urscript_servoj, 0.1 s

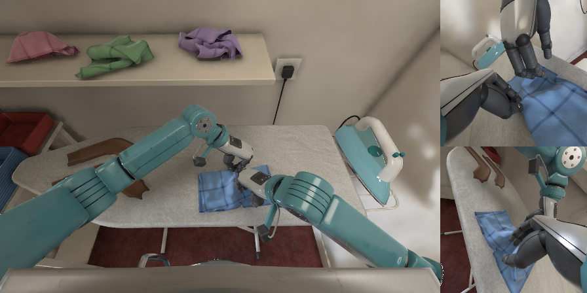R joints 11 30 -47 135 12 -81 25, 313 -76 942, 1 1 -100, 83 56 1, 31, tips 15 24 124, 21 69 125, 4 70 126. L joints 44 9 -57 82 61 -70 -35, 411 -54 920, -6 0 -100, -5 100 0, 0, tips 16 -33 124, 21 -47 124, 5 -44 124. Torso joints 410. Base. Head 0 54. Camera 110 0 1457, 58 0 -81, 0 -100 0
servoj([0.1855, 0.5205, -0.8156, 2.3569, 0.2017, -1.4084, 0.4415]) # right
rq_move(173) # right
set_thumb([0.015, 0.024, 0.124]) # right
set_index([0.021, 0.069, 0.125]) # right
set_middle([0.004, 0.070, 0.126]) # right
servoj([0.7725, 0.1577, -0.9862, 1.4304, 1.0708, -1.2160, -0.6064]) # left
rq_move(255) # left
set_thumb([0.016, -0.033, 0.124]) # left
set_index([0.021, -0.047, 0.124]) # left
set_middle([0.005, -0.044, 0.124]) # left
set_torso([0.410])
set_base([0.000, 0.000, 0.0000])
set_head([-0.0010, 0.9497])

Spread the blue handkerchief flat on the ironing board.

servoj([0.1389, 0.4495, -0.8242, 2.3559, 0.0331, -1.4790, 0.5499]) # right
set_index([0.021, 0.070, 0.125]) # right
servoj([0.7727, 0.1529, -0.9848, 1.4134, 1.0807, -1.2172, -0.6144]) # left
set_thumb([0.019, -0.064, 0.111]) # left
set_index([0.018, -0.027, 0.115]) # left
set_middle([0.005, -0.036, 0.119]) # left
